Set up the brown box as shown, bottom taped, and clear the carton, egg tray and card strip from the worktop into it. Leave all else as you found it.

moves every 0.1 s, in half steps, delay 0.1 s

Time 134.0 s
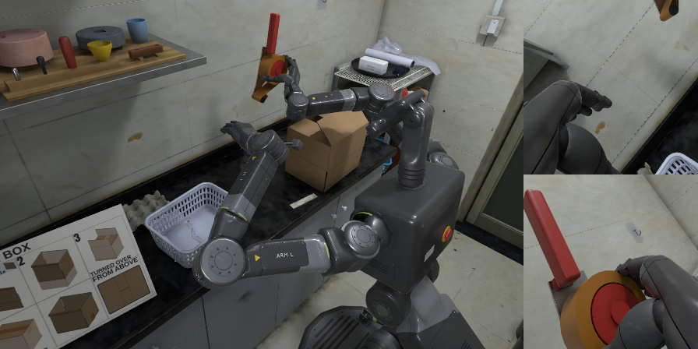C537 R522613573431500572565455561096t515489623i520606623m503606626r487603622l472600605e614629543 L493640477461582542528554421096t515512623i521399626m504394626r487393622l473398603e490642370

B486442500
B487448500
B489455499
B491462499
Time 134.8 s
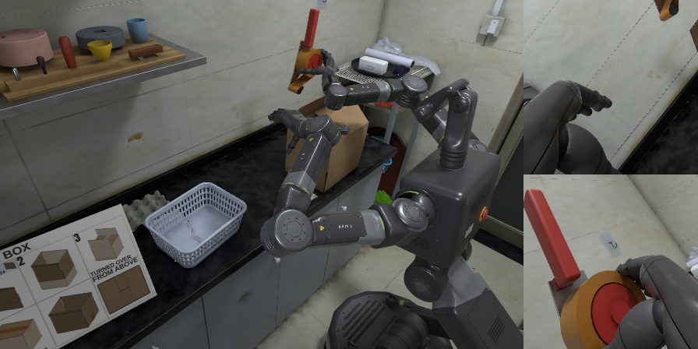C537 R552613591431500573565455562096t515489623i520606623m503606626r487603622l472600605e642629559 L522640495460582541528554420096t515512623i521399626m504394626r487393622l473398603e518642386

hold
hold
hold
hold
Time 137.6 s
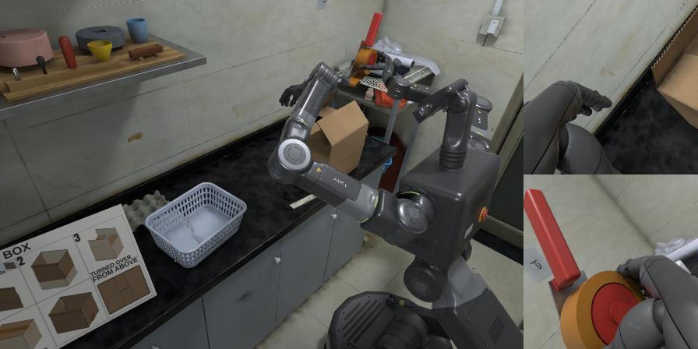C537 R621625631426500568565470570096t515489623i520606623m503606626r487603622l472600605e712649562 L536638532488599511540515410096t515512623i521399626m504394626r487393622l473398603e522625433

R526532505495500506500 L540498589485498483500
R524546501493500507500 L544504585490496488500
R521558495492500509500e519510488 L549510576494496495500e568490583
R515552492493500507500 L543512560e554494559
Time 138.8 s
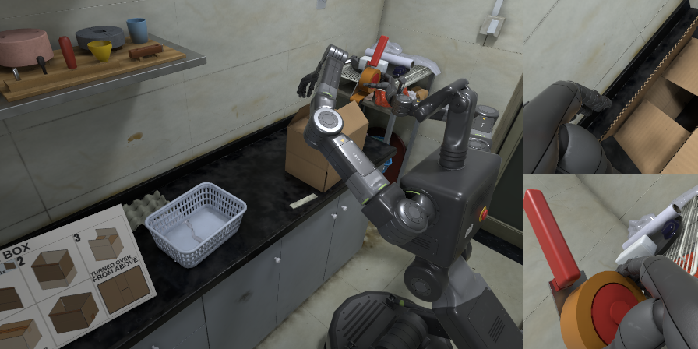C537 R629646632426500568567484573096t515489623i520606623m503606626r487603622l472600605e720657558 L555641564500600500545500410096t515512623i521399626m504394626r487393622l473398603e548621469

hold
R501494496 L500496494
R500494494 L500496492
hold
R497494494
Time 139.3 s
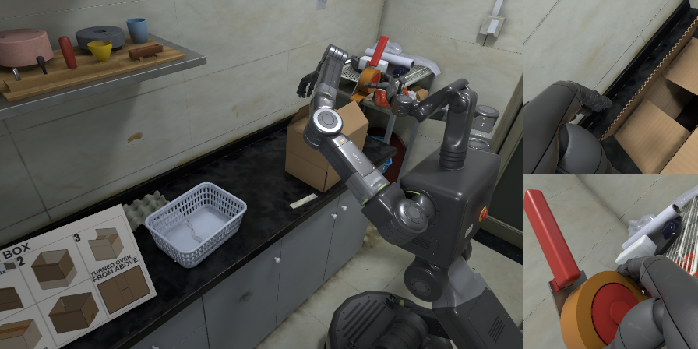C537 R629646632426500568567484573096t515489623i520606623m503606626r487603622l472600605e720657558 L555641563500600500545500410096t515512623i521399626m504394626r487393622l473398603e547621469

R498494496
hold
R498502496 L501506499504500504500
R496520493497500503500e496524502 L503522503512500511500
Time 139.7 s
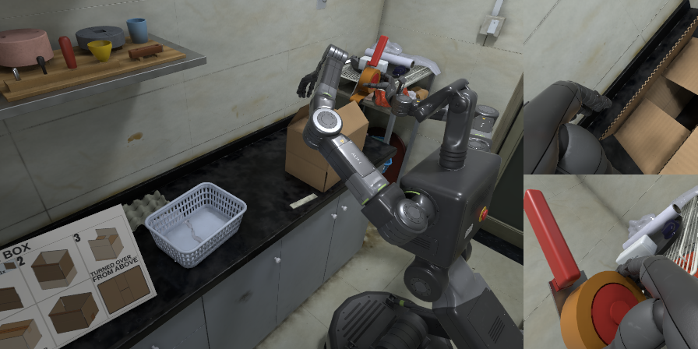C537 R629646632426500568567484573096t515489623i520606623m503606626r487603622l472600605e720657558 L555641563500600500545500410096t515512623i521399626m504394626r487393622l473398603e547621469

R493536490e496540502 L504538504517500516500
R493546490497500503500e494550500 L506544503518498519500
R494544492497500506500e493554499 L508542500516500518500t500499501i500498500m500501500r500501500l499499500
R495546490496500507500e493554496 L513542493513500512500t500496501i500499500r500503500
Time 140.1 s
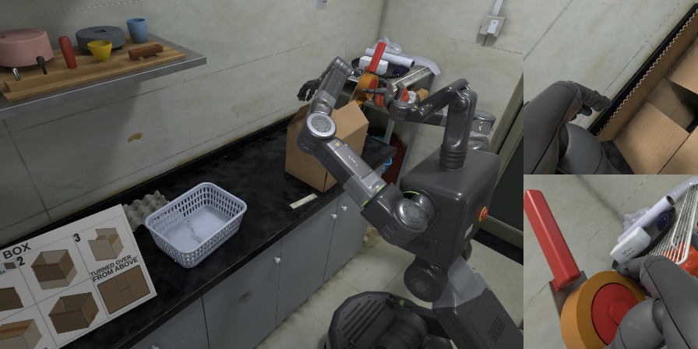C537 R627655630426501567567487573096t515489623i520606623m503606626r487603622l472600605e719667558 L556650565487598512544516412096t515512623i521399626m504394626r487393622l473398603e541625466

R495544490496500507500e491552495 L515540484509500508500t500498501i500498500m499500500l499501501
R495540490497500506500e493548493 L518540481t500494502m500504500r500504500l500502501
R495538490496502504500e493546493 L516542483t500492501m500505500r500505500l500503502
R496530493e493538493 L512542484494500495500t500488500m500510500r500510500l500506503
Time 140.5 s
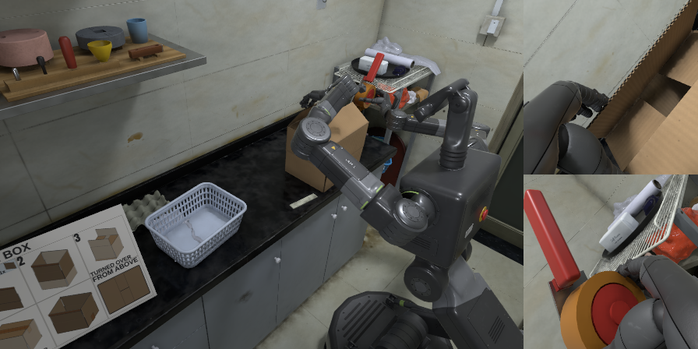C537 R626665629426500567567492574096t515489623i520606623m503606626r487603622l472600605e718675557 L558657563482597517543524413096t515509624i521396625m504395626r488397622l472399604e538627464

R496520493499500501500e494528495 L510542487487500488500t501490500m500511500r500511500l500509504
R497512494e496520496 L505542491483500484500t502491500m500499500r500511500l501510504
R497504494e497516497 L500542497484500482500t502495500i500501500m500501500r500499500l500506502
R497498497e497514497 L497538500484500482500t502495500i500503501m500502500l500495498
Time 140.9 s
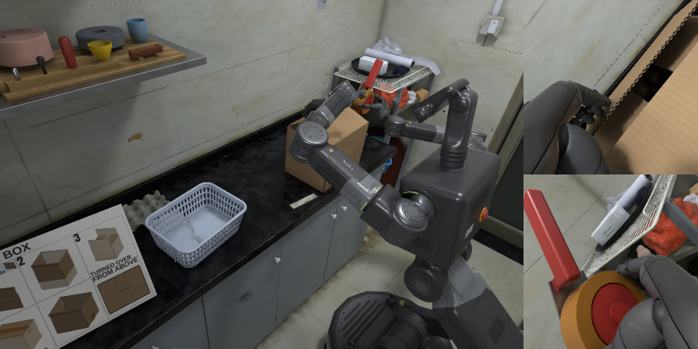C537 R626671628426500568568494573096t515489623i520606623m503606626r487603622l472600605e717682555 L561666561490599510544513411080t513495625i521397625m504401625r488410622l473410609e537632465

Re497512497 L496538502483500484500t503494500i500505501m500507500r500497500l500494498
L496528502487500488500t503493501i500504501r500501500l500495498
L499518499t503492500i500505500m500506500r500503500l500501500
Lt503490500i500505500m500506501
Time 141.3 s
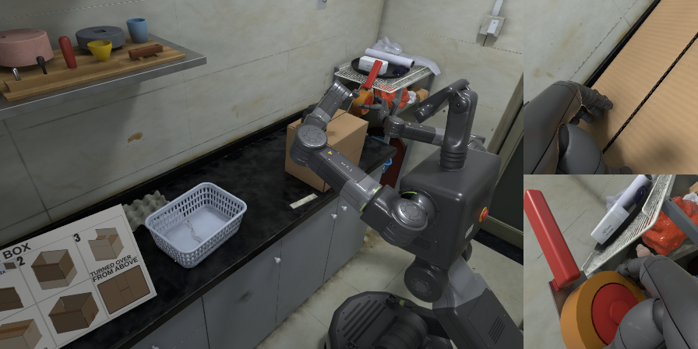C537 R626671628426500568568494573096t515489623i520606623m503606626r487603622l472600605e716684555 L560671562499600501544502410073t513492624i521402626m504404625r488407622l473406607e538634467

hold
Rt500535502i498478504m502479501r502490502 Lt502489499i500506500m500507500r500503500l500502501
R496496493 Lt501489499i500506500m500508500
R490498488e491518497 Lt501488498i500507500m500509500r500504500l500503501
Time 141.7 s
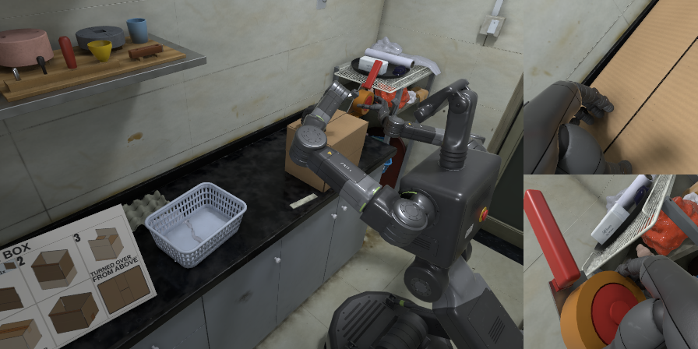C537 R625671628426500568568494573096t515489623i520606623m503606626r487604622l472600605e716684555 L560671562500600501545501411060t515483624i521407626m504408625r488410622l473408608e538635467

R487498482e487526496 Lt501488498i500509500m500508500r500505500l500505501
R487498482e487526496 Lt501488498i500510500m500508500r500505500l500505501
R487498485e487524496 Lt501489498i499511500m500507500r500505500l500505500
R488498486e487522496 Lt501491498i499512499m500507499r500506500l500505500
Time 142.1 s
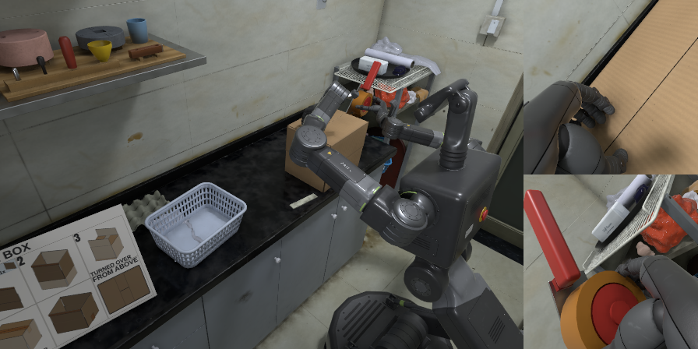C537 R623672625426500568568494573096t515489623i520606623m503606626r487604622l472600605e714688554 L560671562500600501545501411043t516472622i521411626m504417625r488415622l473413609e538635467

R490496488e489522495 Lt500493498i500512499m500507499r500505500l499505500
R488498486e489522495 Lt500495499i500512499m500507500
R490496488e491516497 Li500510499
Lt500505502i500505500m500501501
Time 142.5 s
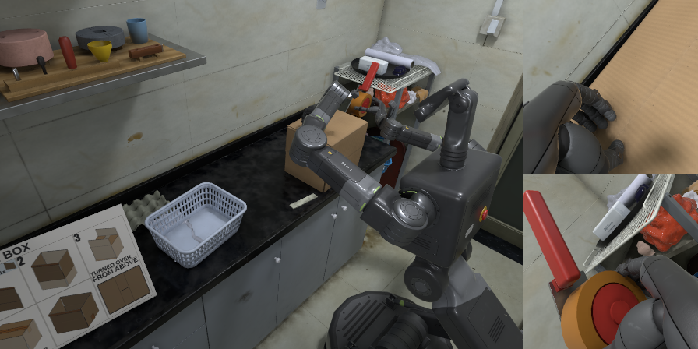C537 R621672623427500568568494573096t513490623i520606623m503606626r487604622l472600605e711693553 L560671562500600501545501411022t516463620i520424625m504427624r488421622l472420609e538635467

Lt500510503i500501500m500498500
R497496494 Lt499513503i500499500m500497500
Lt499513502i501498500m500497500
Lt499511502i501497501m500497501
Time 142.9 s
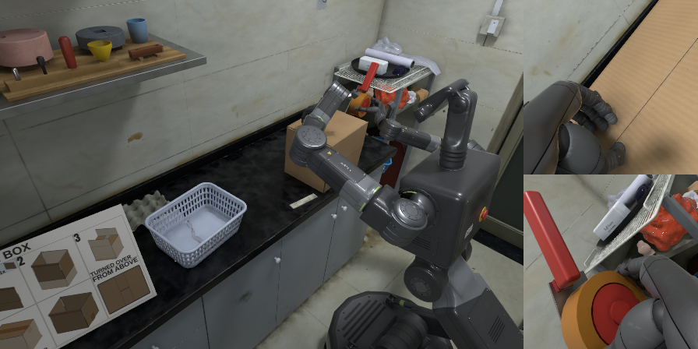C537 R621672623427500568568494573096t513490623i520606623m503606626r487604622l472600605e711694553 L560672562500600501545501411028t516470622i520426625m504426625r488421622l472420609e538635467

Lt499510502i501496501
R494488495
R493480493503498500500e494504500 Lt500507501
R493472493504498498500e493508499
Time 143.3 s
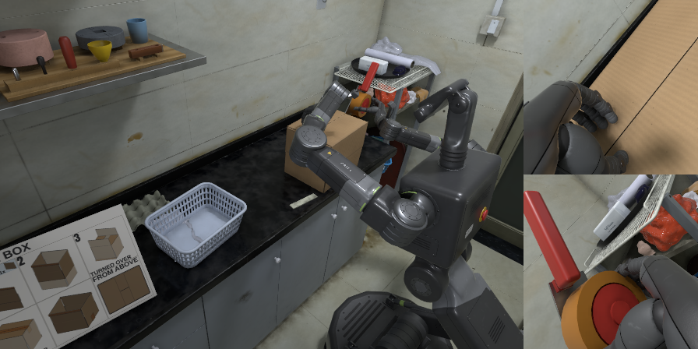C537 R621671623427500568568493573096t513490623i521606623m503606626r487604622l472600605e710694553 L560671562500600501545501411037t515476624i521424625m504424625r488421622l472420609e538635467

R493470493503498497500e492508500
R491470492504498496500t503534502i497477504r501489502e490508502 Lt500505501i500497500
R491470492506496497500e492508500 Lt500505501
R491470492506496497500e492508500
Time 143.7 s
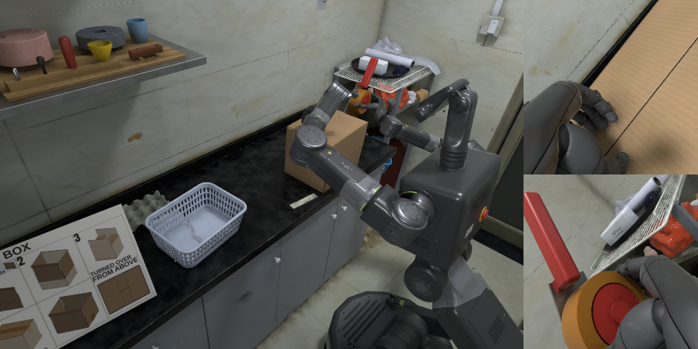C537 R620666623427501568567488573096t513490623i520606623m503606626r487604622l472600605e708696554 L560671562500600501545501411039t515478624i521423625m504424625r488421622l472420609e538635467

R493472490506498497500e489506500
R493470490506498497500e489502503
R493470490506498497500e492496506 Lm500498500
R491470489506498497500t504534502
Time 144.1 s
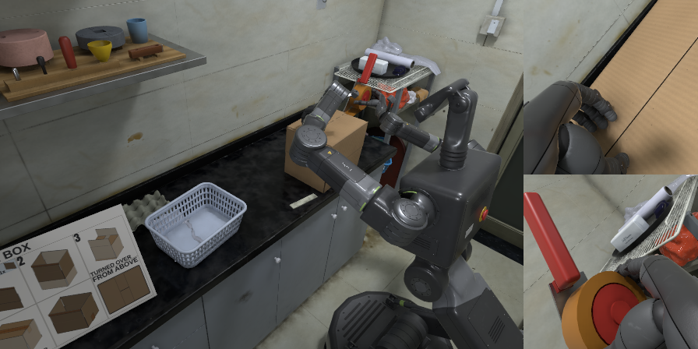C537 R619661622426500567566482573096t513490623i520606623m503606626r487604622l472600605e707696554 L560671562500600501545501411040t515478624i521422625m504424625r488421622l472420609e538635467

R491470489505500494500
R491472489505498494500
R491472489507498496500
R490472488508498494500
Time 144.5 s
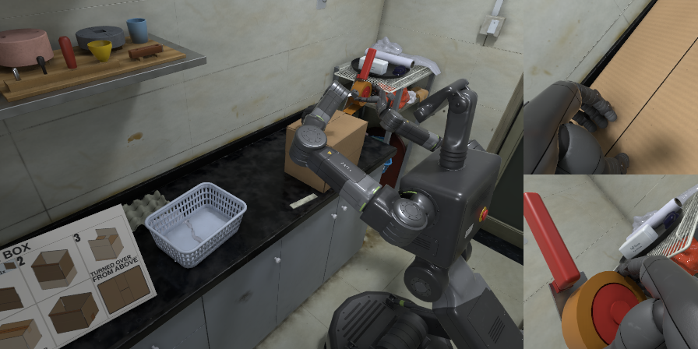C537 R618656621426501567565475572096t513490623i520606623m503606626r487604622l472600605e705695555 L560671562500600501545501411040t515478624i521422625m504423625r488421622l472420609e538635467

R487474485510498493500
R485476483511498491500
R484476482512498490500
R485478481512498490500e500488506
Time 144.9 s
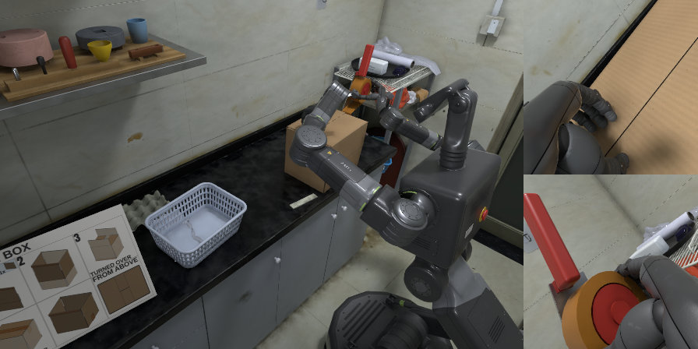C537 R616652619426501568563466569096t513490623i520606623m503606626r487604622l472600605e705694556 L560671562500600501545501411040t515478624i521422625m504423625r488421622l472420609e538635467

R485478481512498490500t505534502i496477504
R482478481514498488500
R482482481514498488500
R482484481514498488500
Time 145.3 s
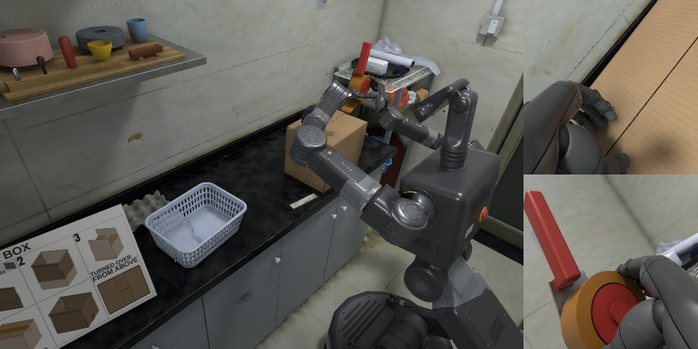C537 R613648616426501568559451565096t515490623i520606623m503606626r487604622l472600605e704692558 L560671562500600501545501411041t515479624i521422625m504423625r488421622l472420609e538634467

R482486481512498490500
R481486479512498490500
R482486478512498487500
R482486478512500487500
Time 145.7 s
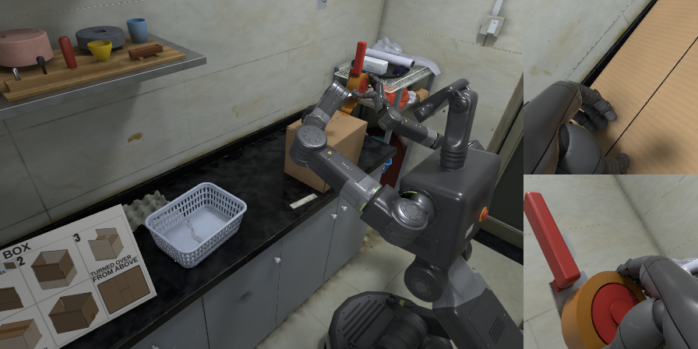C537 R611645613426500568554441560096t515490623i520606623m503606626r487604622l472600605e704691558 L560671562500600501545501411041t515479624i521422625m504423625r488421622l472420609e538634467

R480488478512498490500
R480490478512498490500e497492506
R480492478512498487500
R481494479512498487500
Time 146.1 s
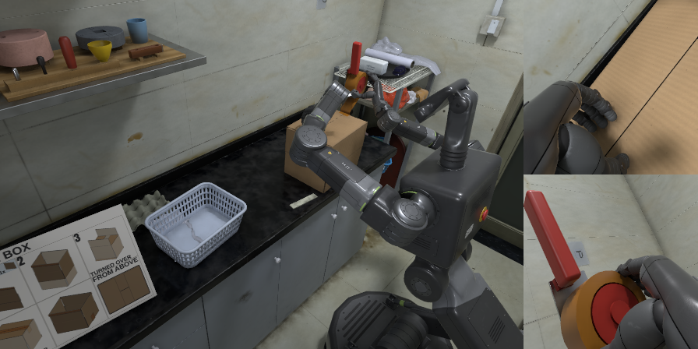C537 R607643609426500568548430553096t517490623i519606623m503606626r487603623l472600605e703690559 L560671562500600501545501411041t515479624i521422625m504423625r488421622l472420609e538635467

R482492481514500488500t497535501i499477504r502492501
R484494479514500488500 Lt500504500
R482494478514500488500t495534501i499476504m503479500
R484494479514500488500
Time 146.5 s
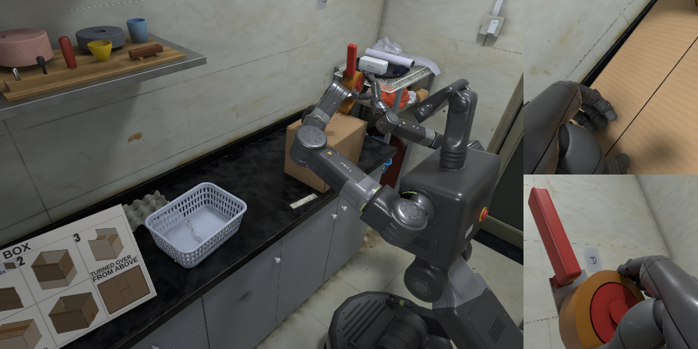C537 R603642605426501568540420545096t521492623i519606623m503605626r487602623l472600605e702689560 L560671561500600501545501411042t515479624i521422625m504423625r488421622l472420609e538635467

R482494481514500488500t494533501m503479500r502492501
R482496481511500488500
R482496478508500491500
R482496478505498494500t494534501i499477504
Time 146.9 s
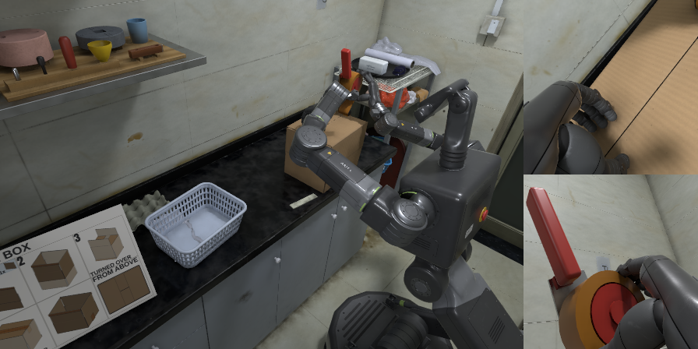C537 R599641601427501568533413537096t518491623i520605623m503605626r487603622l472600605e700690560 L560671561500600501545501411042t515479624i521422625m504423625r488421622l472420609e538635467

R482498478504498496500
R482498478504500498500e485502505
R480498478504500498500e482502505
R480498478503500497500
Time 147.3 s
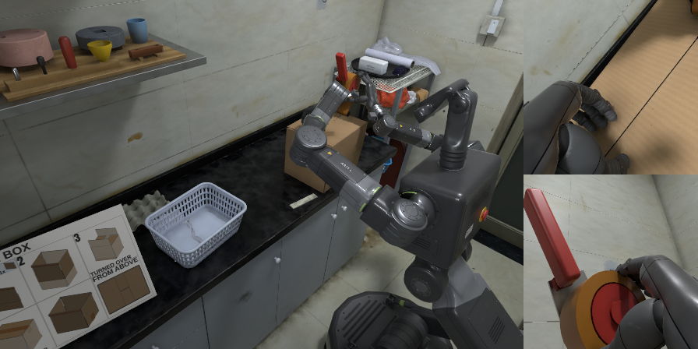C537 R595641597426501568530411534096t516490623i521605623m503606626r487604622l472600605e696690561 L560671561500600501545501411042t515479624i521422625m504423625r488421622l472420609e538635467

R481498477503500497500t496534501r502489502
R482498478503500497500
R481498479
R487498485501500499500t499534501
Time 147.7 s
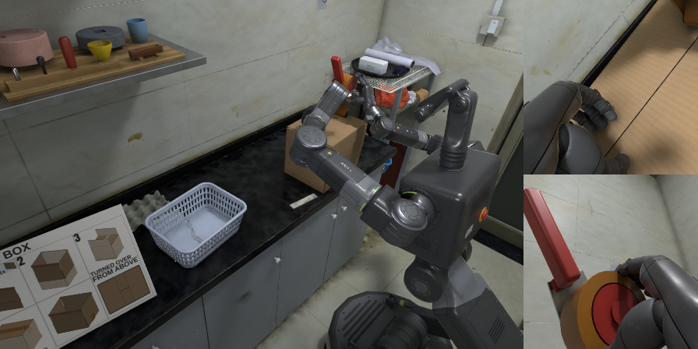C537 R592641593426501568528410532096t513492623i521605623m504606626r488604622l472600605e693692561 L560671561500600501545501411042t515479624i521422625m504423625r488421622l472420609e538635467

hold
hold
R500498497
L500504497
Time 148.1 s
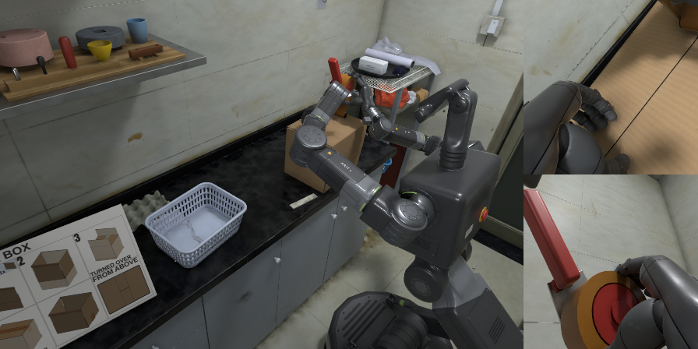C537 R590641591426501568528409531096t513491623i521605623m504606626r488604622l472600605e691693561 L560671561500600501545501411042t515479624i521422625m504423625r488421622l472420609e538635467

Rt500534501r501489502 L497486494497504500500
L493460493497508500500
L488436489501508501500t500503500i500501500
R500498494 L487434482506508503500e495468482
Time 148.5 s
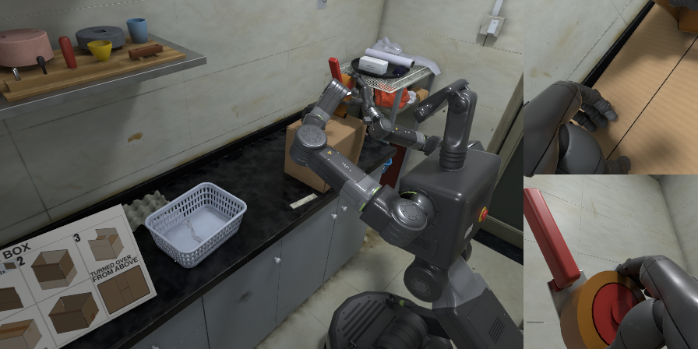C537 R590641591426501568528409531096t514492623i521605623m504606626r488604622l472600605e691693561 L559666561500600500542500409045t515482624i521421625m504423625r488421622l472420609e538632466

R498498493t500533501 L483438465507506507500
R494498492 L477444446513504512500
R493498490 L471448429517502516500
R491498489 L466450416520498519500
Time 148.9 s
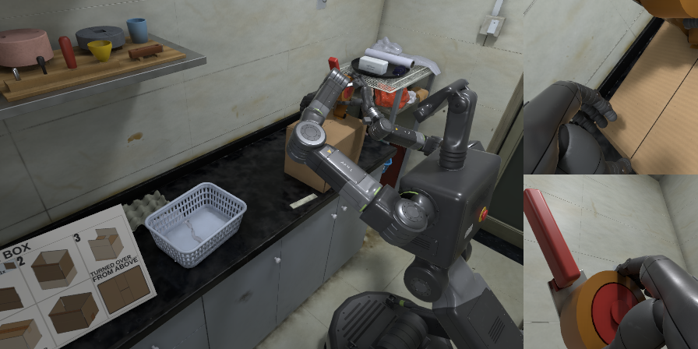C537 R590641591426501568528409531096t515491623i521605623m504606626r488604622l472600605e691693561 L556655555494600506538507408047t515484624i521422625m504423625r488421622l472420609e534627459

R493498490500500500500 L467452409522498521500
R493498490 L467454409522498521500
R493498490500500500500 L466456408522498521500e464494401
R493498487 L466456408522498521500e471496399
